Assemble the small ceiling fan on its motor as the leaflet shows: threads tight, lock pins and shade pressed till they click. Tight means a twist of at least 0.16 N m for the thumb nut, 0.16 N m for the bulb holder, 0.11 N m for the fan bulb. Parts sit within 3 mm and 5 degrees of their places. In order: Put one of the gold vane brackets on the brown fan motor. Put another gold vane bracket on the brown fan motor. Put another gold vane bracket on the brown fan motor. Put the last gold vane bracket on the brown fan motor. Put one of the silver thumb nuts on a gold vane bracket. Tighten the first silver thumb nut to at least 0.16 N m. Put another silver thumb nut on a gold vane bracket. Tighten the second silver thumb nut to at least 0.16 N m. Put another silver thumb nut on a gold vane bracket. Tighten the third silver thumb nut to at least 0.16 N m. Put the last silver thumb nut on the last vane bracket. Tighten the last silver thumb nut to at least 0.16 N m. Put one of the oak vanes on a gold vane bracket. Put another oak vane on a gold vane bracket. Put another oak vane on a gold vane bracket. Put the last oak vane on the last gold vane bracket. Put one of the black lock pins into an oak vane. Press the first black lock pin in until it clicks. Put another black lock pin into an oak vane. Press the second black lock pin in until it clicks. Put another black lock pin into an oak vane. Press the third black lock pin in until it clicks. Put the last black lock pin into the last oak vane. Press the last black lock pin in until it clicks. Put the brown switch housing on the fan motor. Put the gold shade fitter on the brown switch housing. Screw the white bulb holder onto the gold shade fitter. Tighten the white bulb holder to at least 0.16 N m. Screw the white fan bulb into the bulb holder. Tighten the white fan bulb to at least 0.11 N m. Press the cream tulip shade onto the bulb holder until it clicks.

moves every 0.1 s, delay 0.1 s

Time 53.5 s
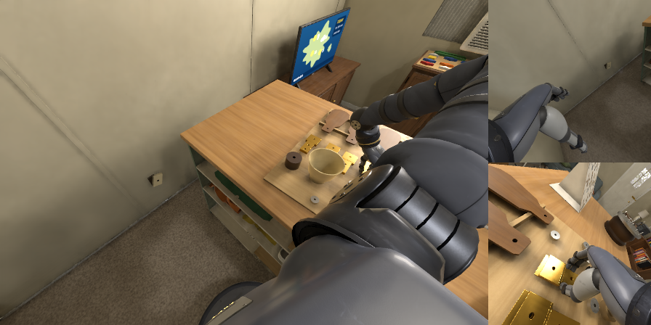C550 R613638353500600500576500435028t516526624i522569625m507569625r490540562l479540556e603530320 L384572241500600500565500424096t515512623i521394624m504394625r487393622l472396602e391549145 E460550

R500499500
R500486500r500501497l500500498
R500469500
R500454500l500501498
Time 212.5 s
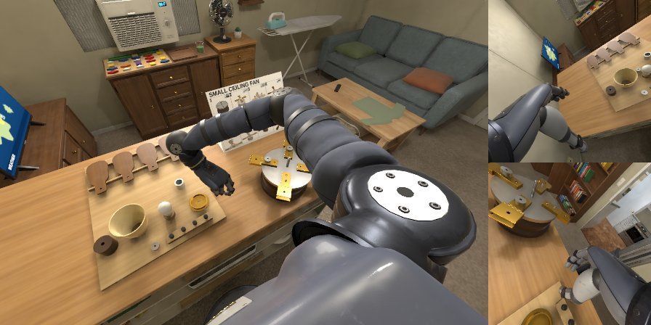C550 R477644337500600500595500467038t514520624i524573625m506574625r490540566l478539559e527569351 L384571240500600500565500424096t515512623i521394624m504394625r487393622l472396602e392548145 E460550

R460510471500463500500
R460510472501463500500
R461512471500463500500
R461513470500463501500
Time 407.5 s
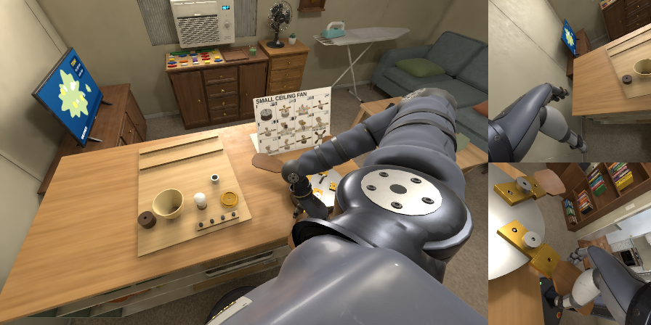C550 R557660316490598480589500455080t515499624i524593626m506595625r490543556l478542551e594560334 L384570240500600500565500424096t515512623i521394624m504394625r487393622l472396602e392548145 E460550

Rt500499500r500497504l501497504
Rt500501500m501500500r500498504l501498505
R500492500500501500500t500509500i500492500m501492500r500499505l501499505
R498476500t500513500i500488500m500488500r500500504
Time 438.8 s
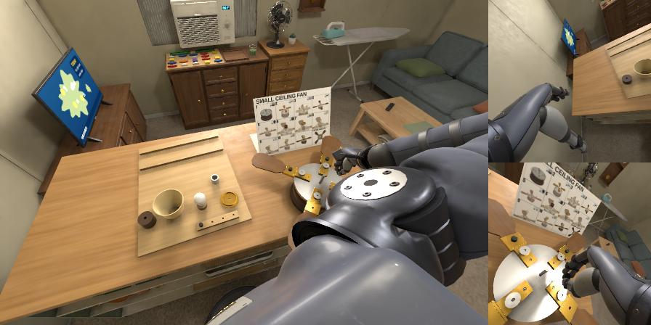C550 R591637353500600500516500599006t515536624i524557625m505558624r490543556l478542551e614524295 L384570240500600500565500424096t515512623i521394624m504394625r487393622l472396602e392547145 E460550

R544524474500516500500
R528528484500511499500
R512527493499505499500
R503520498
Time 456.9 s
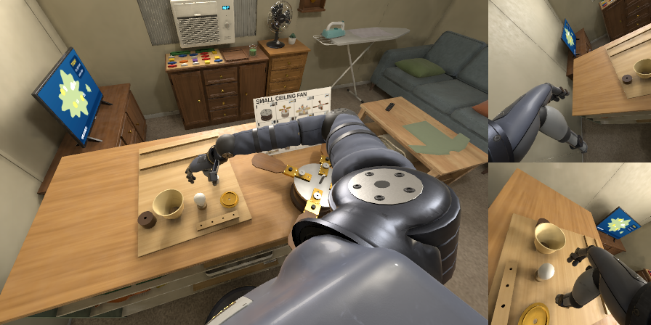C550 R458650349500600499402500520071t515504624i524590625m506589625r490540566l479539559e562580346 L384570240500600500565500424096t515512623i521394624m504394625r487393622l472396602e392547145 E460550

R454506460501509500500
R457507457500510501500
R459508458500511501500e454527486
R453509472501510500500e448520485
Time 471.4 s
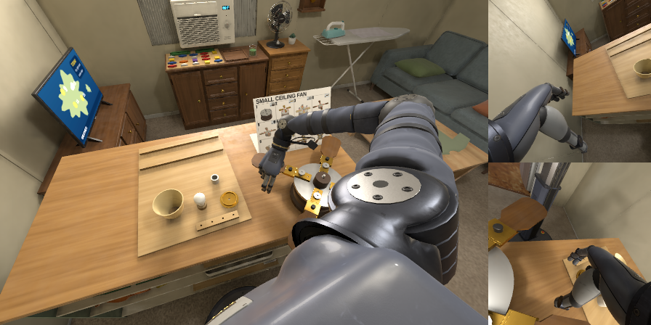C550 R527654354500600500456500410081t515499624i523595626m506594626r490541566l479540559e589565337 L384570240500600500565500424096t515512623i521394624m504394625r487393622l472396602e392547145 E460550

R478509498500463499500
R478509498500462499500
R478509498500462499500
R478510498500463499500
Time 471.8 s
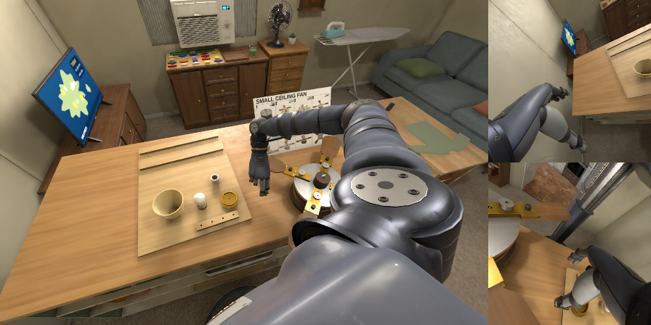C550 R517657353500600500511500401081t515499624i523595626m506594626r490541566l479540559e573573345 L384570240500600500565500424096t515512623i521394624m504394625r487393622l472396602e392547145 E460550

R477510498500463500500
R478510498500462500500
R478510499501462500500
R478510498501463500500e465503504
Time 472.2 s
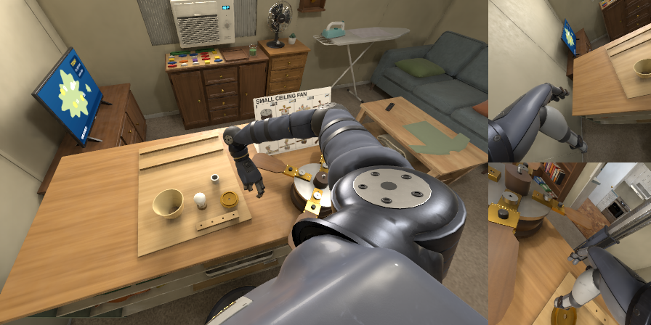C550 R508661353500600500563500423081t515499624i523595626m506594626r490541566l479540559e556578348 L384570240500600500565500424096t515512623i521394624m504394625r487393622l472396602e392547145 E460550

R478511498500463500500e465501503
R478511498500463500500e468503501
R478512498501462500500
R478513498501462500500
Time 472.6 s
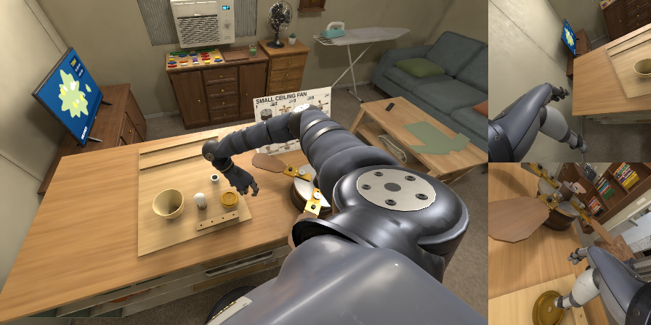C550 R498665352500600500595500469081t515499624i523595626m506594626r490541566l479540559e541579349 L384570240500600500565500424096t515512623i521394624m504394625r487393622l472396602e392547145 E460550

R478515498500463500500
R478517498500463500500
R479519498501464500500
R483521499501471500500
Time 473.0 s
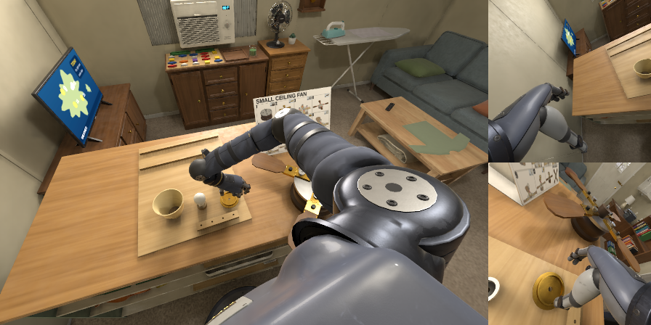C550 R488672351500600500597500525081t515499624i523595626m506594626r490541566l479540559e530581348 L384569240500600500565500424096t515512623i521394624m504394625r487393622l472396602e392548145 E460550

R488521499500480500500
R495514499500489500500
R499506500
R500501500500500501500
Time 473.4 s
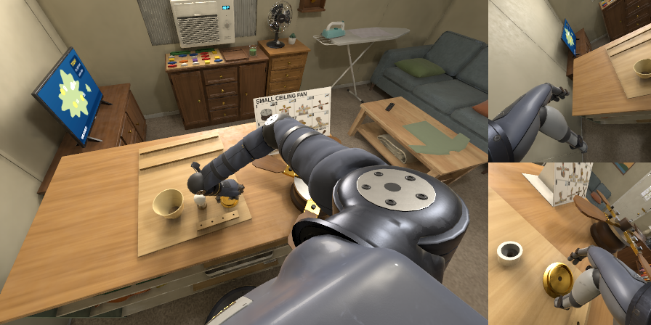C550 R484679351501600500587499549081t515499624i523595626m506594626r490541566l479540559e524584346 L384570240500600500565500424096t515512623i521394624m504394625r487393622l472396602e392548145 E460550

hold
hold
R500501500
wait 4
R501502501
hold
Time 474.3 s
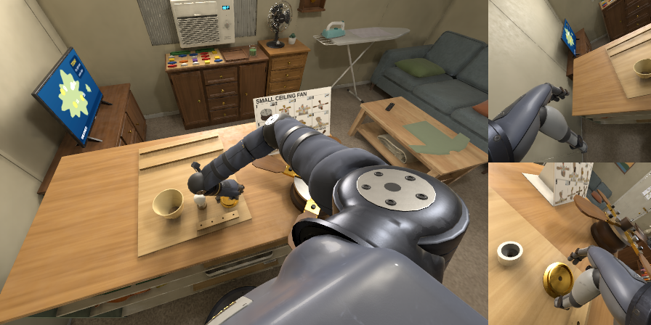C550 R484679351500600500587500549081t515499624i523595626m506594626r490541566l479540559e524584346 L384569240500600500565500424096t515512623i521394624m504394625r487393622l472396602e392548145 E460550

hold
hold
R499510501
R499517502t500504500i500497500m500496500
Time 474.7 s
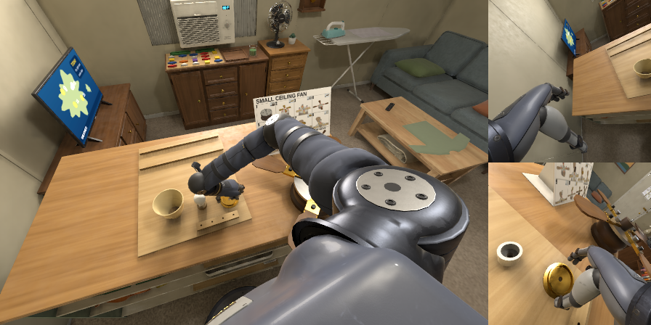C550 R484679351500600500587500549081t515499624i523595626m506594626r490541566l479540559e525584346 L384569240500600500565500424096t515512623i521394624m504394625r487393622l472396602e392548145 E460550

R500514502t500505500
Ri500497500m500495500
Rt500504500i500497500m500495500
Rt500504500i500497500m500495500
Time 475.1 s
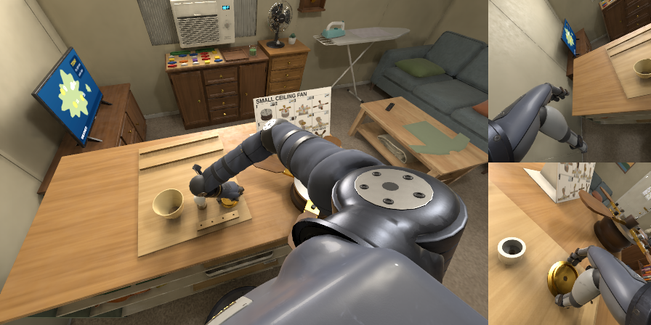C550 R484684352500600500587500549072t515503624i523592626m506590626r490541566l479540559e523587344 L384570240500600500565500424096t515512623i521394624m504394625r487393622l472396602e392548145 E460550

Rt500504500i500497500m500495500
Rt500501500i500496500m500500499
Rt500499500
Ri500496500
Ri500496500
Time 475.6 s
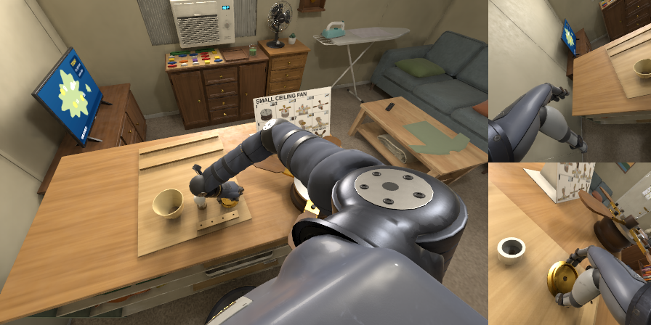C550 R484684352500600500587500549067t515505624i523587626m506588625r490541566l479540559e523587344 L384570240500600500565500424096t515512623i521394624m504394625r487393622l472396602e392548145 E460550

Ri500496500
Ri500501500
Rt500507500i500499500m500497500
Rt500514500i500495500m500494500r500500497l500500498
Rt500519499i500492499m500491499
Rr500500497l501500497
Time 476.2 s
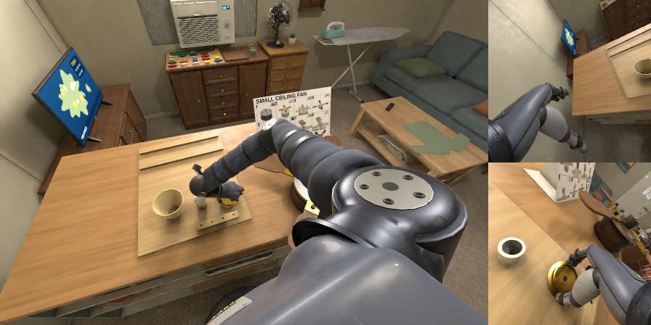C550 R484683352500600500587500549064t515506624i523584626m506587625r490541565l479540559e523587344 L384570240500600500565500424096t515512623i521394624m504394625r487393622l472396602e392548145 E460550

Rt501517499i499489499m500491499r500500497
Rl501501498
Rt501518498r500500497l500500498
R500499500l500500498
R501486500r500501497l500500498
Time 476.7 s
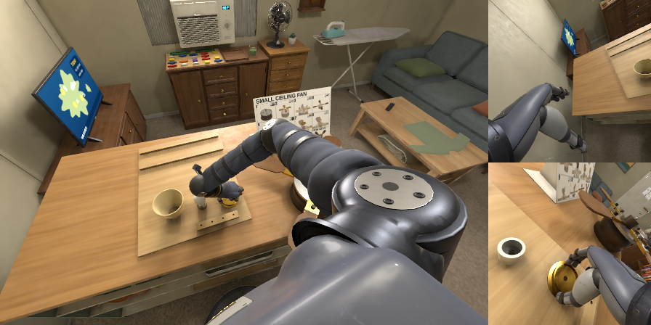C550 R484684352500600500587500549061t515508625i524583625m506585625r490540561l479540555e523587344 L384569240500600500565500424096t515512623i521394624m504394625r487393622l472396602e392548145 E460550

R505471500500501500500
R520463501500502500500t502518499r500501498l500501498
R535461502500504500500
R546464503500505500500r500501498
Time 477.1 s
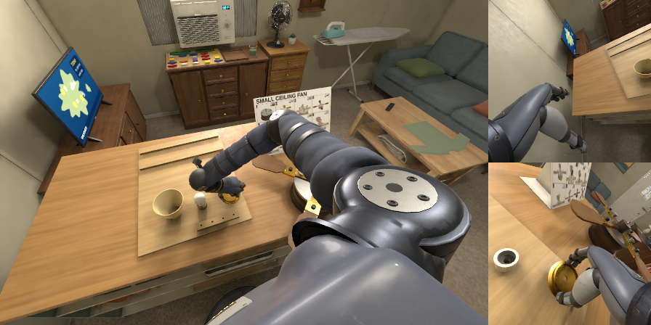C550 R488673352500600501588500548061t515508624i524583625m506585625r490541558l479540553e530580348 L384570240500600500565500424096t515512623i521394624m504394625r487393622l472396602e392548145 E460550

R550468505499505500500
R549472513499506500500
R547474520500506499500
R547476523500506499500
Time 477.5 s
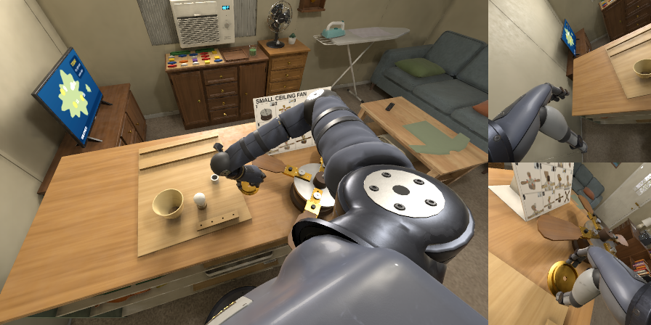C550 R508658355499600500591501541061t516508624i524583625m506584625r490542556l478541551e551569351 L384569240500600500565500424096t515512623i521394624m504394625r487393622l472396602e391547145 E460550

R549477522500506500500
R552479517500506500500
R555482512500506499500
R556483505500506499500
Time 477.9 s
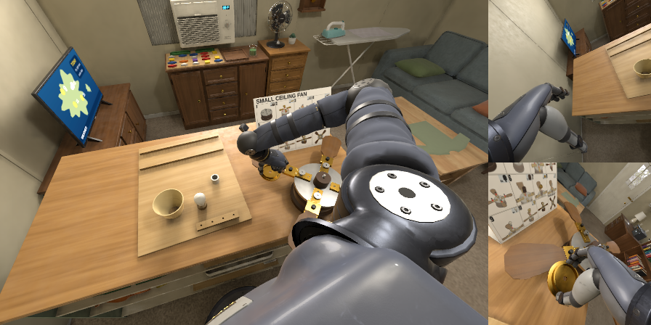C550 R530647364499600500595501532061t516508624i524583625m506584625r490542556l478541551e574561346 L384570240500600500565500424096t515512623i521394624m504394625r487393622l472396602e392547145 E460550

R556484500500505500500
R556486495500505500500
R556489490500505499500
R556492485500505499500
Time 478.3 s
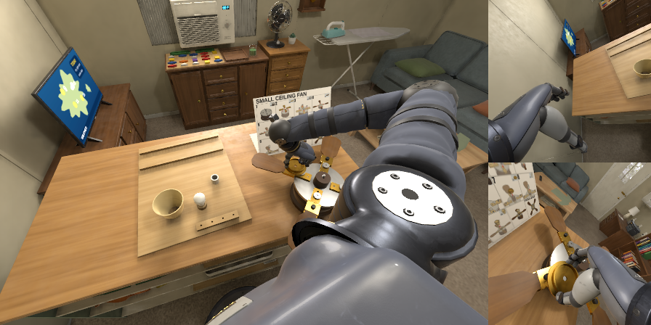C550 R554640365499600500597501524061t516508624i524583625m506584625r490542556l478541551e595556333 L384569240500600500565500424096t515512623i521394624m504394625r487393622l472396602e392547145 E460550

R553497483500506500500
R538506486e521496471
R521513492500502499500e509501487 Le500499499
R509512496
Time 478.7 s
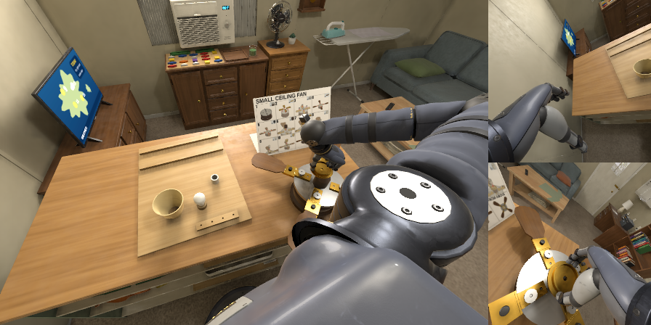C550 R575639359499600500598501517061t516508624i524583625m506584625r490542556l478541551e609552317 L384569240500600500565500424096t515512623i521394624m504394625r487393622l472396602e391548146 E460550

R504507499501501500500
R502504499
hold
hold
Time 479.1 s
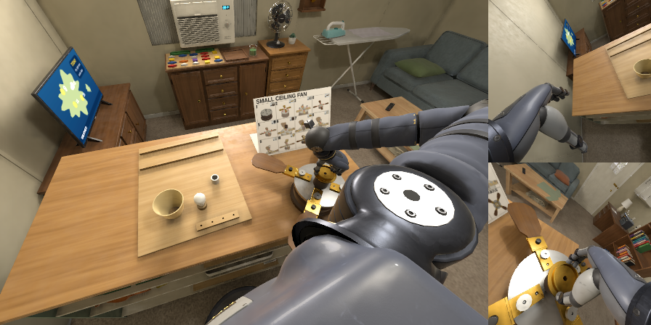C550 R578643358500600500599500516061t516508624i524583625m506584625r490542556l478541551e610553315 L384570240500600500565500424096t515512623i521394624m504394625r487393622l472396602e392547145 E460550

hold
hold
hold
hold
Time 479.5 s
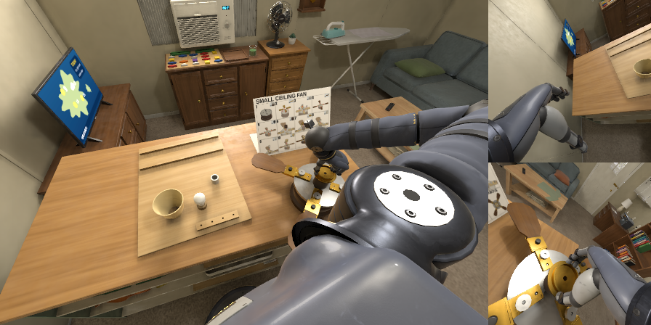C550 R578642358500600501599500516061t516508624i524583625m506584625r490542556l478541551e610553316 L384570240500600500565500424096t515512623i521394624m504394625r487393622l472396602e392547145 E460550

R500501499
hold
Rt500518498r499501499l500501499
hold
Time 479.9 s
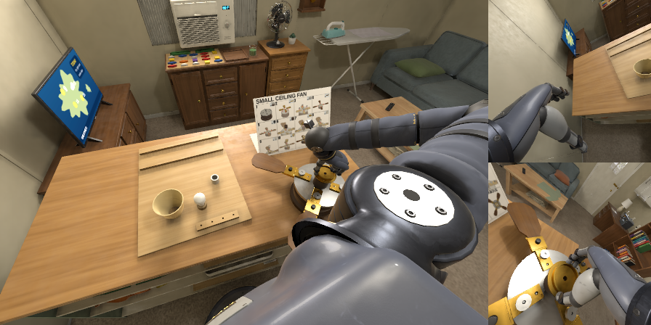C550 R578643358500600501599500516061t516508624i524583625m506584625r490542556l478541551e610553316 L384570240500600500565500424096t515512623i521394624m504394625r487393622l472396602e392547145 E460550

hold
R500503500
R500506499
R500507499
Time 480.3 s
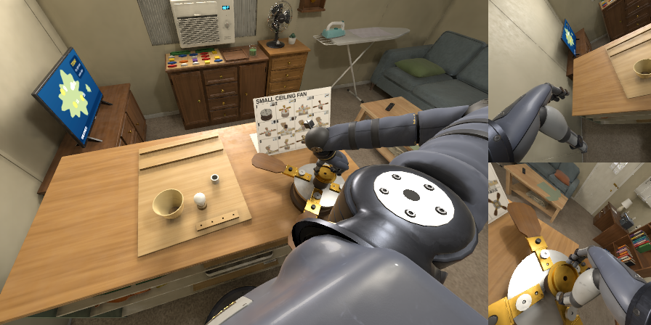C550 R578643358500600501599500516061t515508624i524583625m506584625r490543555l478542551e610553316 L384570240500600500565500424096t515512623i521394624m504394625r487393622l472396602e392547145 E460550

R500507500
hold
R500502500
hold
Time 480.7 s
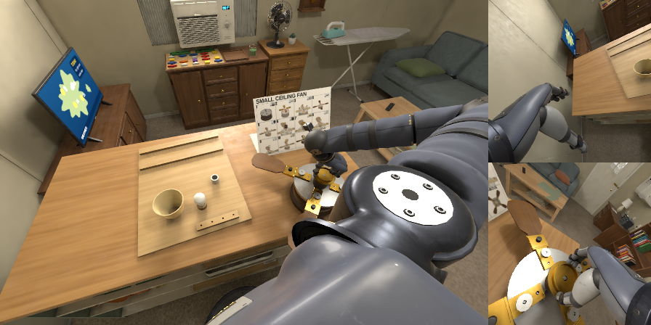C550 R578645358500600501599500516061t515508624i524583625m506585625r490543555l478542551e609554317 L384570240500600500565500424096t515512623i521394624m504394625r487393622l472396602e392547145 E460550

hold
R500506500
R500510500t501513499i499492499m501494499
R500508500t500505500i499497500m500498500
